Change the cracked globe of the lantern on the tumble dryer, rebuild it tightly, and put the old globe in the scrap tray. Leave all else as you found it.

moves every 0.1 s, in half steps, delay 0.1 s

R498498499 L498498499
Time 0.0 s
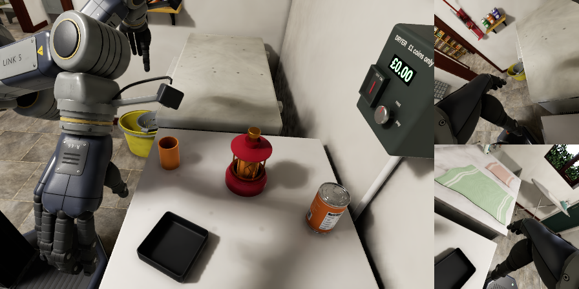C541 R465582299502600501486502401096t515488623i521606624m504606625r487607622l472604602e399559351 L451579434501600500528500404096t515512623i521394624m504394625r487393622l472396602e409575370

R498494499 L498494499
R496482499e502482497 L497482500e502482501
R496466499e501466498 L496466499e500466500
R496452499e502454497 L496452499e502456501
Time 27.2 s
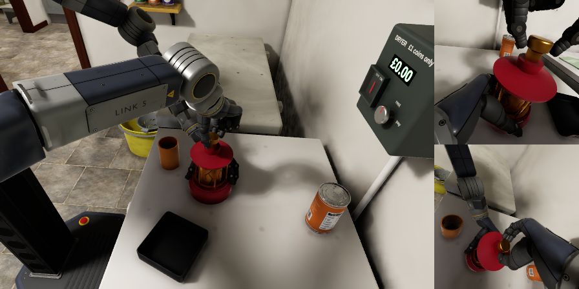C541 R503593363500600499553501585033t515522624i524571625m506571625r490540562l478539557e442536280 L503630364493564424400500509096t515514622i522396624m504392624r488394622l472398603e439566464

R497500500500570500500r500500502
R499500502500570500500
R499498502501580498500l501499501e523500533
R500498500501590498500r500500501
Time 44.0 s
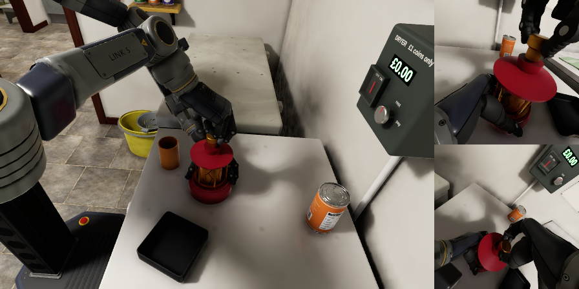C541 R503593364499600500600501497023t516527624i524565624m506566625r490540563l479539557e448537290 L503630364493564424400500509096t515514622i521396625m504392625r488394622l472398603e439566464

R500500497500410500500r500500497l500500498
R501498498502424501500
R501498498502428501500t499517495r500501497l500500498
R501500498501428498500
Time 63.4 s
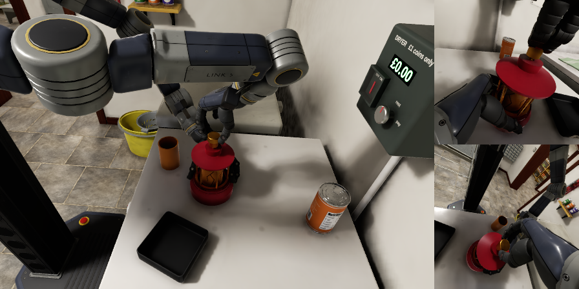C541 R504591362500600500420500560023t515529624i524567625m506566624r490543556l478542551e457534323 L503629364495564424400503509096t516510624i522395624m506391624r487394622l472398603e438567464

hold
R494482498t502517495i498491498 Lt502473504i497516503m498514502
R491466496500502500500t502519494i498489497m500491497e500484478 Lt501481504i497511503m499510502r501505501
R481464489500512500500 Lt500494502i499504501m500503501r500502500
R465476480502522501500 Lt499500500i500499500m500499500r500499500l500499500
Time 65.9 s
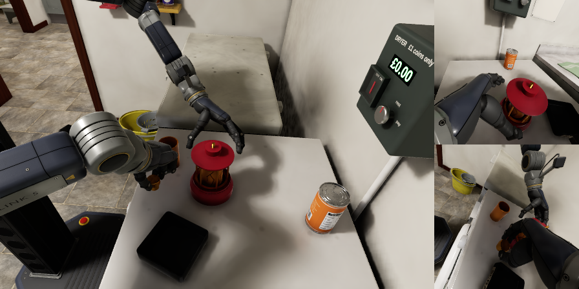C541 R470612345499600500537500593023t516529624i523567625m506566624r490543556l478542551e408563267 L504611374493568427400500509096t515518619i521386619m504385620r488384616l472387596e442549475

R497556500498532499500e465536515 L499468502503500500500e514462500
R497552500501530498500e469534517 L498472503503500500500e514462500
R500544500501522498500 L499478502503500500500e510472500
R498536499498512499500 L499482502503500500500e508478499
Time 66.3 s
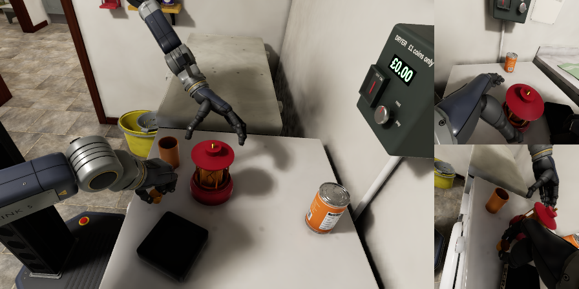C541 R470625345500600501558499581023t516529624i523567625m506566624r490543556l478542551e400571270 L504604374493570429400500509096t515521618i521385619m504384620r488384616l472387596e444541476

R497530500 L500484500e507484497
R497526500500502500500t502513496i499492498m500494498 L499490502e506484499
R497514500 L497494500e504490498
R497504500t502513497 Le504494498
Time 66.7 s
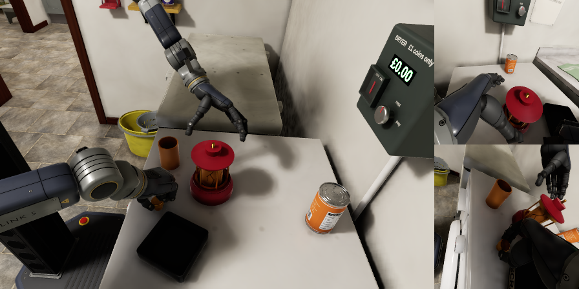C541 R470631345500600500561500579023t516529624i523567625m506566624r490543556l478542551e397574272 L505602375494571430400500509096t515521618i521385619m504384620r488384616l472387596e445538476

Le502500497
Rt502514496
hold
Rt501513496
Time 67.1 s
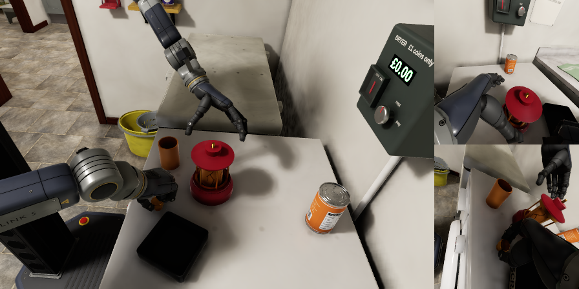C541 R470631345500600500561500579023t516529624i523567625m506566624r490543556l478542551e397574272 L505602375494571429400500509096t515521618i521385619m504384620r488384616l472387596e445538476

Rt501515496i499491498
Rt501508498i499495499m500497499 L497502493
Rt501500500i500501500m500499500 L497510481502500501500
Rt500499500i500502500m500502500 L497518466
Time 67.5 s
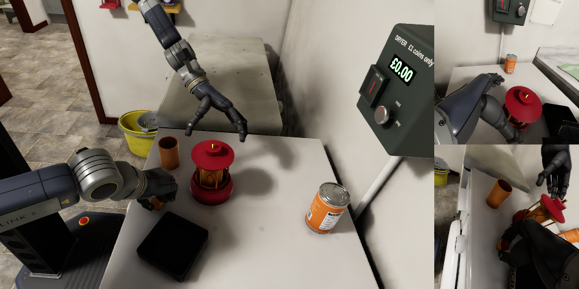C541 R470631345500600500561500579023t516528624i524567625m506566624r490543556l478542551e397574272 L504602374493571429400500509096t515521618i521385619m504384620r488384616l472387596e445538476

Rt500498500i500503500m500503500 L495522455
Rt500497500i500504500m500504500 L495518455t500493505i500508505m500509505r500508505l500508506
Rt499491500i500508500m500508500r500499502l500499501 L495510462t500489506i500511506m500512505r500512506l500511507
R499490502i500506500r500497503l500499503 L496502475t500488506i500512506m500512505r500512505l500510507
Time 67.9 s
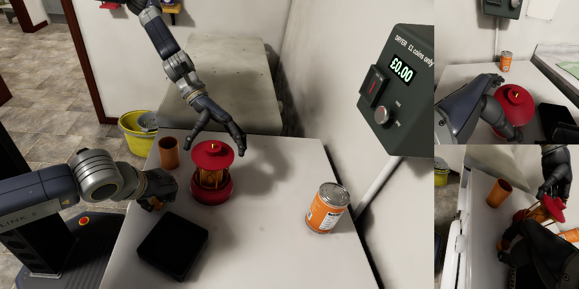C541 R470631345500600500561500579033t516524624i524573625m506571625r490543556l478542551e397574272 L504607364493571430400499510096t515517621i521390622m504391624r488390620l472393601e447548469

R497478500m500505501r500499505l500499503 L497500491t500486503i500513503m500511502r500512502l501510506
R497464500m500502501r500499503l501499506 Lt501499500i500503500m500512500r500512500l501506503
R497452500r500501505l501499505 Li500498499m500512500r500511500l501506503
R499452502r500499505 Lt500503499i500496499m500511500r500511500l500507503
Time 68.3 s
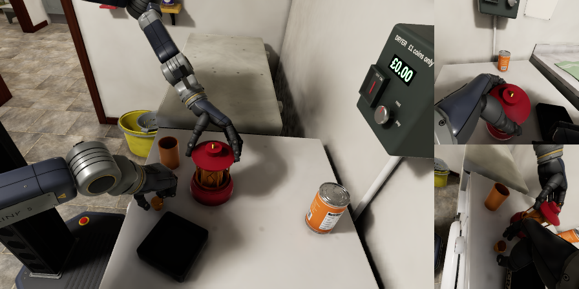C541 R470626345500600500561500579043t515518624i524576625m506576625r490541561l478540556e398573271 L504607362493571430400499509096t515513622i521395624m504404625r488403622l472402606e447549468

R499462502r500499505l500499502 Lt500493502i500501500m500497500r500496500l500499500
R497474500 Lt500482504i500507502m500498500l500497499
Rl500500501 Lt500474505i500511503m501500500
Lt500479503m500504500
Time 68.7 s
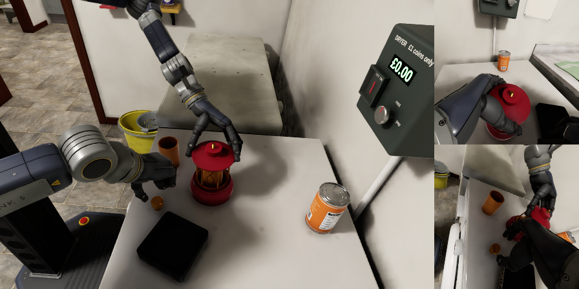C541 R470619345500600500561500579043t516518624i524576625m506576625r490540566l478539559e399571270 L503607362493571430400499509096t515510623i521394623m504403625r488402622l472402606e447549468

Lt500477504i500516505m500511500r500505500l500503501
hold
hold
L497500498
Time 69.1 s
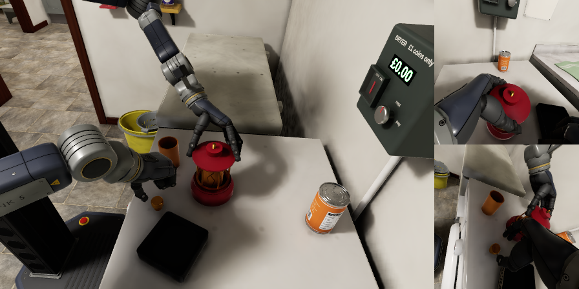C541 R470619345500600500561500579044t516518624i524576625m506576625r490540566l478539559e399571270 L504607362493571430400500509096t514511623i521394624m504405626r488406622l473408608e447549468

hold
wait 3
R500498500
hold
R500498500
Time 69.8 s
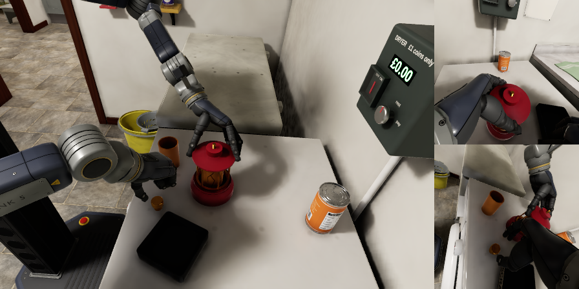C541 R470619345500600500561500579044t516518624i524576625m506576625r490540566l478539559e399571270 L504607362493571430400500509096t514511623i521394624m503405626r488407622l473409608e447549468

Lt502475504i498515503m501508499
hold
Rt499496500i500504500m500504500 L497498498
R502494497504506501500t499487500i500512500m500513500 L497486500
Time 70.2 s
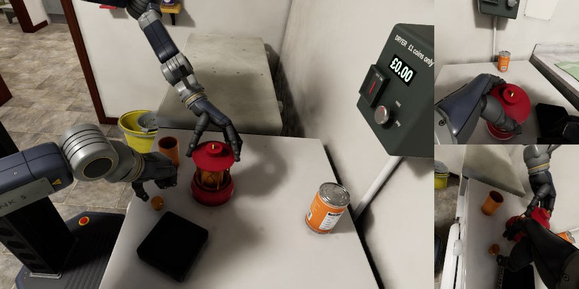C541 R470619345500600500561500579044t515518624i524576625m506576625r490540566l478539559e400571270 L503607362493571430400500509096t515510624i520395624m504405625r488407622l473409608e447549468

R508488496509512504500t500483500i500516500m500517500 L497472500
R513482495513518506500t500487500 L499452502
R516478494517522507500 L497436500
R517476493519524508500 L499418502
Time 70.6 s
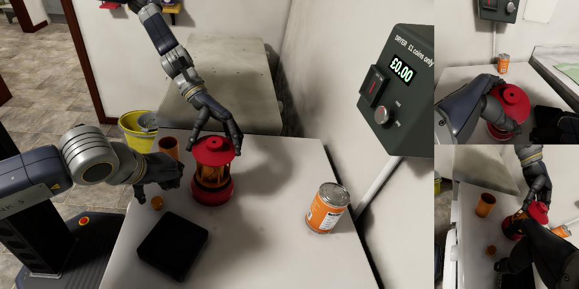C541 R473616344497600508569496572075t515502624i524592626m507592626r490540566l478539559e398572270 L504600362493571430400499509096t514510624i520395624m503404625r488407622l473408608e448546469

R519476494519524508500 L497404500
R521478495520524509500 L499394502e514408505
R523480494520526509500 L497394508e508398506
R525480496521526508500 L500414539e487400522
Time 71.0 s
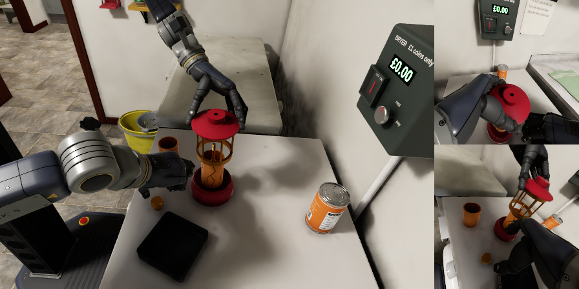C541 R478611343493597524582492557077t515501624i524593625m507593625r490540566l478539559e396574272 L504580363493571430400500509096t514510624i520395624m503404625r488407622l473408608e450531472

R524482497520526507500 L503442573e465410539
R524482500519526508500 L506470599e452422545
R525482503520524509500 L507494609
R528484502520524509500 L508506608
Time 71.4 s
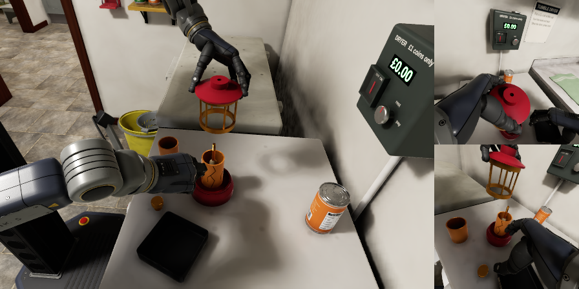C541 R484607343494592540592490539077t515501624i524593625m507593625r490540566l478539559e396577274 L505570379493571430400500509096t514510624i520395624m503404625r488407622l473408608e444511479

R529486503519526508500 L505506598
R531488505519526508500 L502502574e452570545
R531488505520526509500e511504512 L501500552e467544526
R531492505521524508500 L498498523e486522510
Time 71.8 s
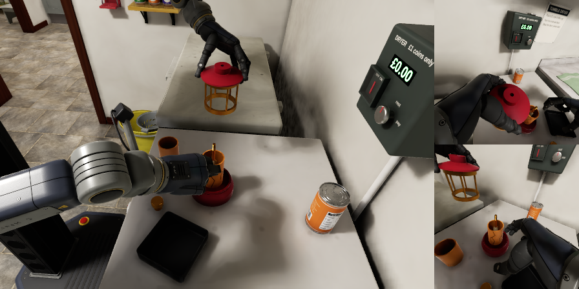C541 R491604344496584554598492519077t515501624i524593625m507593625r490540566l478539559e397579278 L507571398493571430400500509096t514510624i520395624m503404625r488407622l473408608e431520491

R534494504520524507500 L497498505e498510503
R534492507519526508500 Le503502500
R533494508519524508500
R526494508515518506500
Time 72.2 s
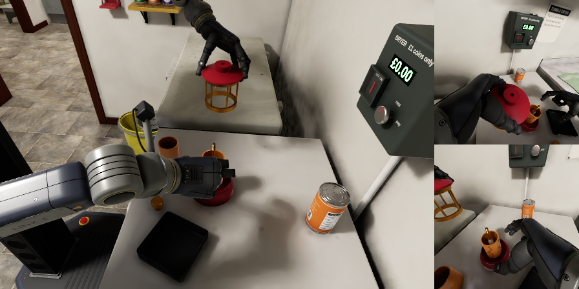C541 R499602346503575566600497500077t515501624i524593625m507593625r490540566l478539559e400581281 L507571400493571430400499509096t514510624i520395624m503404625r488407622l473408608e429522493

R518496505509514504500
hold
hold
hold
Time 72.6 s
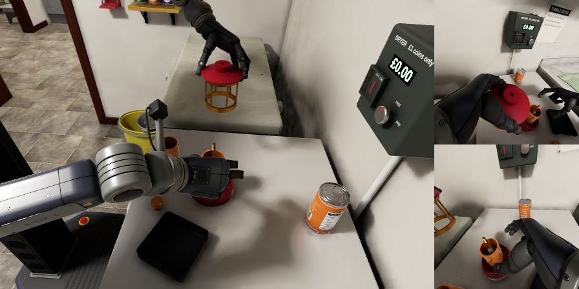C541 R503602347506571570600500491077t515501624i524593625m507593625r490540566l478539559e402582283 L507571400493571430400499509096t514510624i520395624m503404625r488407622l473408608e429522493

hold
R499512516 Lt502477504i500514504m501509500
R499526533
R500536546
R500540549502502501500t500505500i500496500m500496500
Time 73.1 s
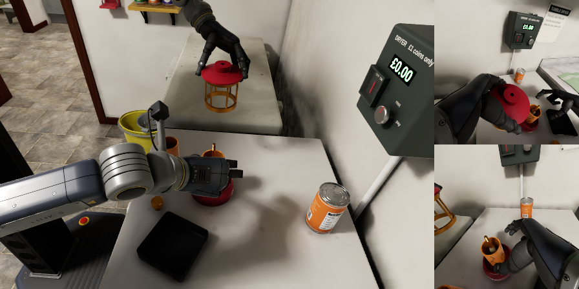C541 R503605351506571570600500492077t515501624i524593625m507593625r490540566l478539559e403583285 L507571400493571430400499509096t514510624i521394624m503404625r488407622l473407608e429522493

R499534543t500513500i500488500m500488500
R499522533
R499510519t500512500i500489500m500488500
Rt500501500i500498500m500496500
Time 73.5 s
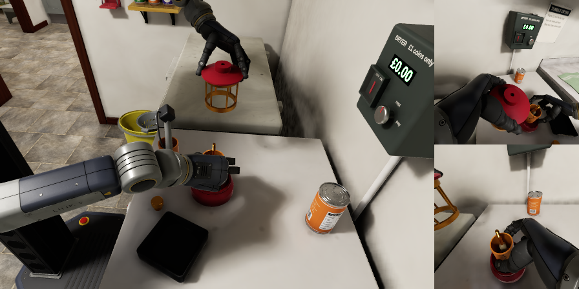C541 R504612360506570571600501491058t515510624i524583626m507584626r490540566l478539559e404586290 L507571400493571430400499509096t514510624i521394624m503404625r488407622l473407608e429522493

Rt500504500i500498500m500498499r500500499
Rt501511499i500496500m500496499r500500497l501500497
Rt501518498i499493499m500493498
Rt501516498r500500497
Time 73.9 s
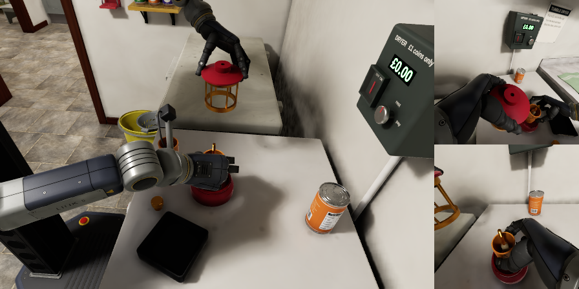C541 R504612361506570571600501491051t515514624i524580626m507581625r490540564l479539558e404586291 L507571400493571430400499509096t514510624i521394624m503404625r488407622l473407608e429522493

Rt501517497i499490498m499490498r500500497l501500498
Ri499490499l501501498
Rr500500497l501500498
Rr500500497l500500498
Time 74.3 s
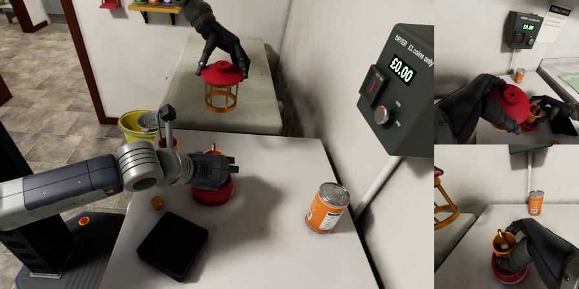C541 R504612361506570571600500491050t515515624i523579625m506580625r490540561l479540555e404586291 L507571400493571430400499509096t514510624i521394624m503404625r488407622l473407608e429522493

R497496500
R497482500i500491499r500501497l500500498e509492491
R497460498e512488486 Lt503478504i499515504
R498432496e519484484
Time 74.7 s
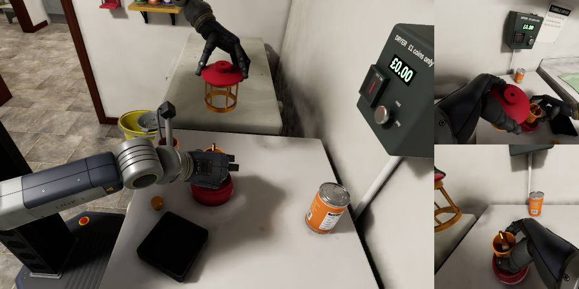C541 R504610361506570571600500491050t515514624i524579625m506580625r490540558l479540553e405586290 L507571400493571430400499509096t514510624i521394624m503404625r488407622l473407608e429522493

R497412498t500518497r499501499l500501499e528478481
R497398500e538470477
R497392498e542464475
R489394485r500501499l500501499e532462471
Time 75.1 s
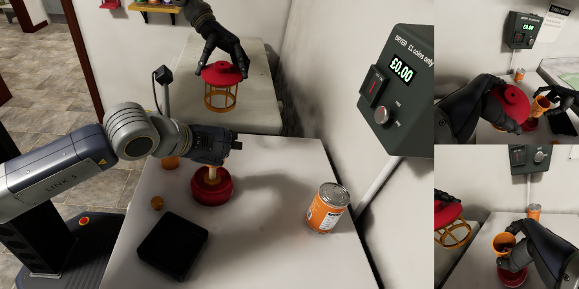C541 R504590361506570571600500491050t514515624i524579625m506580625r490541557l478541552e410581286 L507571400493571430400499509096t515511623i521395624m503405626r488407622l473407608e429522493

R481408465e513468468
R467442436501502498500e476488468
R455476410501504498500e440506470
R450500400500504500500
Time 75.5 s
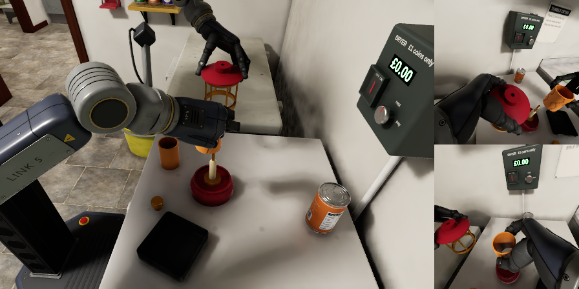C541 R498574348508570571599500489050t514515624i524579625m506580625r490542556l478541551e407576278 L507571400493571430400499509096t515511623i521395624m503405626r488407622l473407608e429522493

R451514402
R455538410500502500500
R460562421e418532523
R469582439e430532534 Li498513503
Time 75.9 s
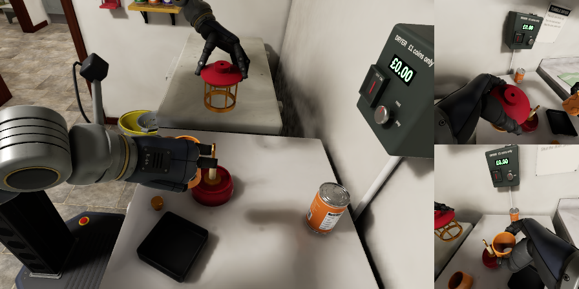C541 R489580330510570570599500487050t514515624i524579625m506580625r490542556l478541551e393581278 L507571400493571430400500509096t515511623i521395624m503405626r488407622l473407608e429522493

R478594455e445530544
R483598469e457528548
R487594476e470524543
R490574483t502518498i499491499m501491499r500501500e481516531
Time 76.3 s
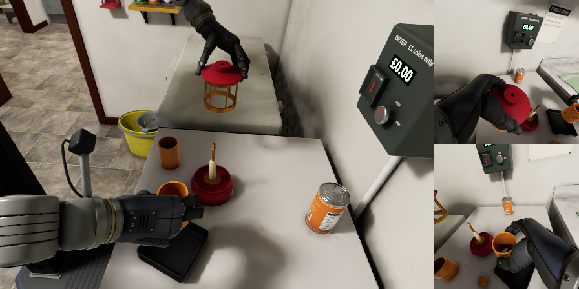C541 R485603321510570571599500487050t514515624i524579625m506580625r490542556l478541551e378589291 L507571400493571430400499509096t515511623i519395624m503405626r488407622l473407608e429522493

R491550489e489508519
R495524494e497502508 Lt501477504i500513504m502509500
R497506498
hold
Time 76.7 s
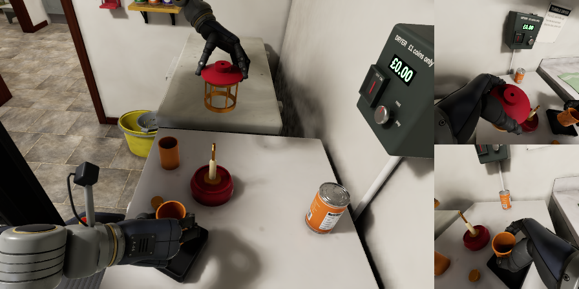C541 R484610319510570570599500487050t514515624i524579625m507580626r490543556l478541551e376590294 L507571400493571430400499509096t515510624i520394624m503405626r488407622l473407608e429522493

hold
R496510499496502502500
R497526498492502504500
R497538498493500503500
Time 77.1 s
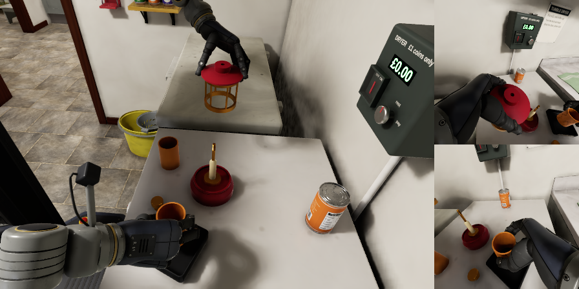C541 R484612319509572569599501486050t514515624i524579625m507580626r490543556l478541551e376590294 L507571400493571430400499509096t514510624i520394624m504405626r488407622l473407608e429522493

R497540500
R497534500
R497526500t502513498i499493499m499493498
R496514499t501505500i500498500m500497500
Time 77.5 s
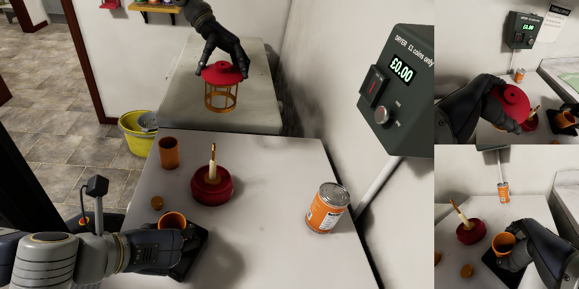C541 R484620319508573568599501486050t515515624i524579625m507580626r490543556l478541551e376592297 L507571400493571430400499509096t514510624i520394624m504405626r488407622l473407608e429522493

Rt500499500i500501500m500501500
Rt499498500i500502500m501503500
R498498499t499497500i500504500m500504500
Rt500496500i500504500m500504500
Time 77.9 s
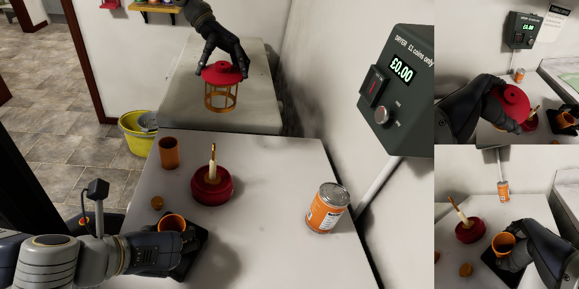C541 R483621319508573567599501486054t515512625i524581625m507582626r490543556l478541551e376592297 L507571400493571430400499509096t514510624i520394624m504405626r488407622l473407608e429522493

Rt500490500i500510500m500509500r500499502l500500503
Rm500507500r500498506l500499503
Rr500499504l501498506
Rm499501500r500499503l500499504
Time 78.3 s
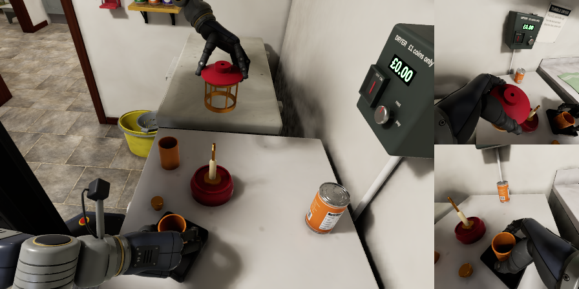C541 R484621319508573567599501486072t514503625i524590625m507590626r490541560l478541554e376592297 L507571400493571430400499509096t514510624i520394624m504405626r488407622l473407608e429522493

Rt501500500r500500502l500500503
Rl500500502
Rr500500502
Rr500500502
Rr500500502l501500501
Rr500500502
hold
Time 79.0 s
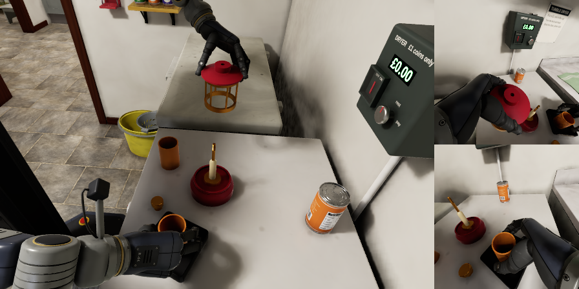C541 R484621319508573567599501486073t515502625i524591625m506591626r490541565l479540559e376592297 L507571400493571430400499509096t514510624i520394624m504405626r488407622l473407608e429522493

R497496498t500498500i500502500m500502500r500499501l500499501
R496480492r500499501e501494481
R495460487
R491440499500496500500
R488428521502492501500
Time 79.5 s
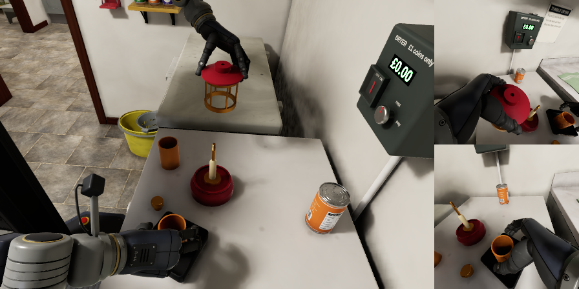C541 R483615317508574567599501486077t515501625i524593625m506593626r490540566l479539560e376591294 L507571400493571430400499509096t514510624i520394624m504405626r488407622l473407608e429522493

R485448560503486500500
R484476593503482500500e511502505
R483494608503482500500e514506512
R484500611503482500500
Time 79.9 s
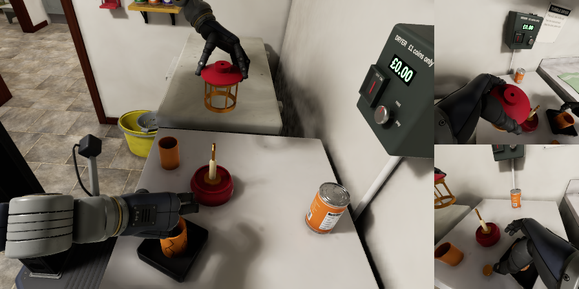C541 R480606332501573569600502497077t515501625i524593625m506593626r490540566l479539560e378590292 L507571400493571430400499509096t514510624i520394624m504405626r488407622l473407608e429522493

R485506609504480498500
R484512606502480497500
R483516601501482498500
R484516593503484500500e525504513
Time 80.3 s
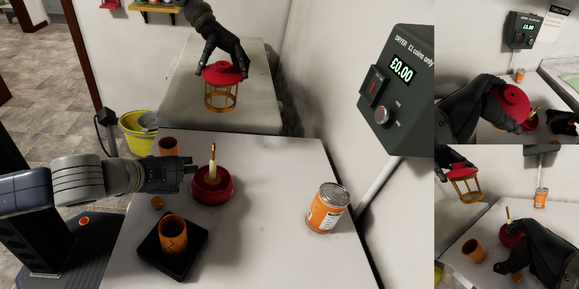C541 R477608356492571569599500512077t515501625i524593625m506593626r490540566l479539560e382592297 L507571400493571430400499509096t514510624i520394624m504405626r488407622l473407608e429522493

R487512574503488500500e523502506
R490508549501492498500
R493504524
hold
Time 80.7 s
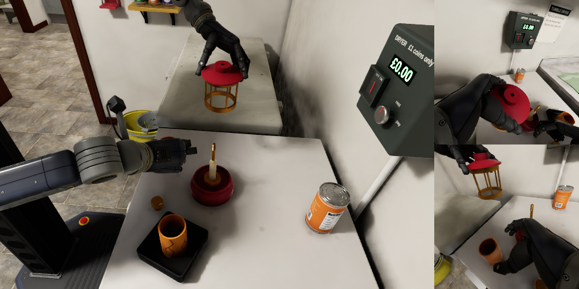C541 R475611371486571569598500520077t515501625i524593625m506593626r490540566l479539560e386593300 L507571400493571430400499509096t514510624i520394624m504405626r488407622l473407608e429522493

hold
hold
hold
R498498499
R498504503
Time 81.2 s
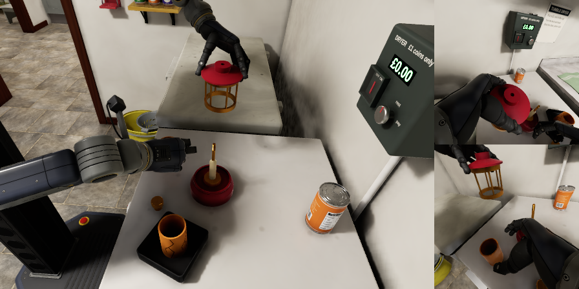C541 R475611371486571569598500520077t515501625i524593625m506593626r490540566l479539560e386593300 L507571400493571430400499509096t514510624i520394624m504405626r488407622l473407608e429522493

R494512513
R492524526
R490534535
R490534539
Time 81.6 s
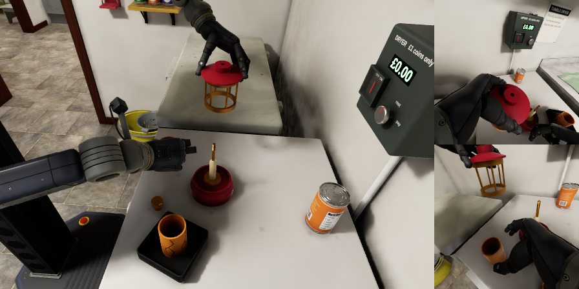C541 R475615375486571569598500520077t515501625i524593625m506593626r490540566l479539560e386594302 L507571400493571430400499509096t514510624i520394624m504405626r488407622l473407608e429522493

R489530536
R489524529t500508500i500492500m500492500
R490516525t500511500i500488500m500489500
R493510517t500511500i500488500m500488500 Lt501478504
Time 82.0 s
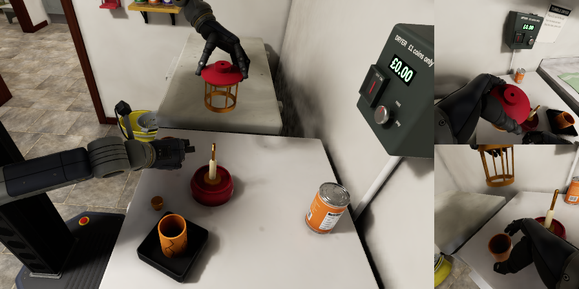C541 R473621383486571569598500520065t515506625i524586625m506586626r490540566l479539560e384596308 L507571400493571430400499509096t514510624i520394624m504405626r488407622l473407608e429522493

R495504507t500510500i500488500m500488500
Rt500510500i500495500m500494500
Rt500498500i500499500m500500499
Rt500505500i499498500m500497499l500500499
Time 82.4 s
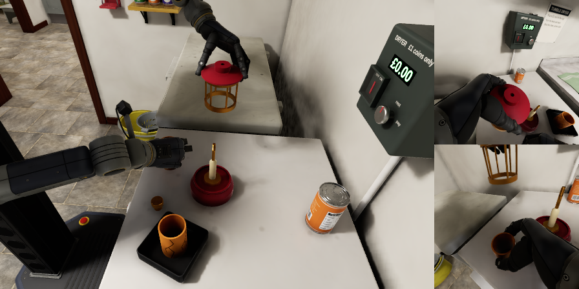C541 R473622384486571569598500520053t515512625i524579626m506580626r490540566l479539560e384596308 L507571400493571430400499509096t514510623i520394624m504405626r488407622l473407608e429522493

Rt500511499i499494499m500493498r500500497l501500497
Rt501518498i499492499m500491498
Rr500500497
Rt501519497i499491499m500490498r500500497l501501497
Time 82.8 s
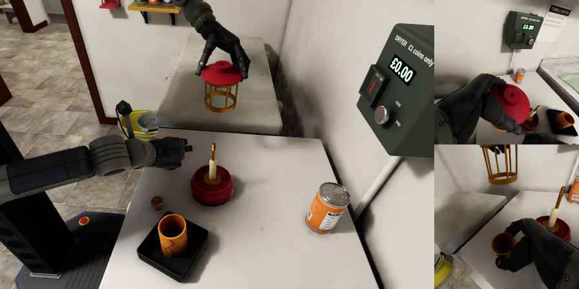C541 R473622384486571569598500520051t515512625i524578625m506579625r490540563l479539557e384596308 L507571400493571430400499509096t514510623i520394624m504405626r488407622l473407608e429522493

Rr500500497
hold
Rr500500497l500500498
hold
R494498498
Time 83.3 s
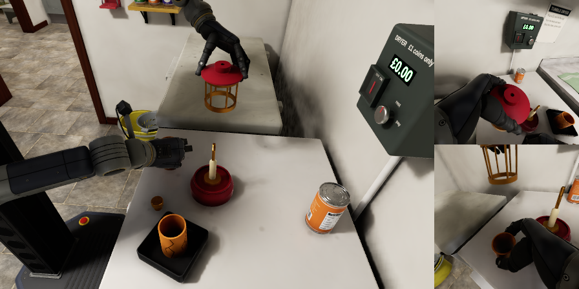C541 R473622384486571569598500520050t515513624i524577625m506579625r491540559l479540553e384596308 L507571400493571430400499509096t514510623i520394624m504405626r488407622l473407608e429522493

Rr500501498l500501498
Lt503478504m501509500
hold
Rr499501499l500501499
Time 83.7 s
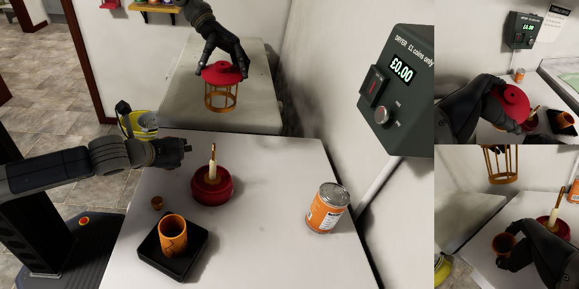C541 R473622384486571569598500520050t515513624i524577625m506579625r491540557l479540552e384596309 L507571400493571430400499509096t514510623i520394624m504405626r488407622l473407608e429522493

R497496498
R498482496
R499464494r500502499e515496486
R505440493500502500500e525494478
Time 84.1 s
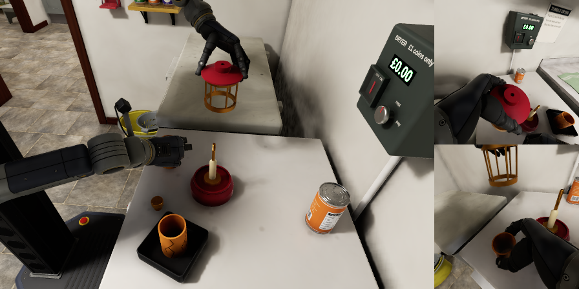C541 R473620384486571569598500520050t515513624i524577625m506579625r490541557l478541551e384596308 L507571400493571430400499509096t515511623i520394624m504405626r488407622l473407608e429522493

R510420490500504500500e535490474
R512408486500506500500e548486465
R513402485500506500500e557480460
R515400486502506501500e566474461
